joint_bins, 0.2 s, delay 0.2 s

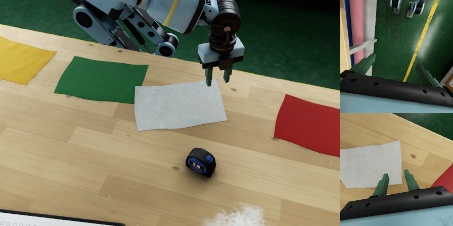R joints 2 114 12 103 107 -68 76, 449 -491 84, 0 0 -100, 85 53 0, 42. L joints 144 9 -90 94 -67 92 -95, 431 -31 237, 0 0 -100, 0 100 0, 110. Torso joints 359. Camera 542 -1205 802, -20 60 -77, 96 30 -2

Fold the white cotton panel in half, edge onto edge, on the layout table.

126 129 128 128 128 130 131 98 128 128 128 128 128 128 128 255 128
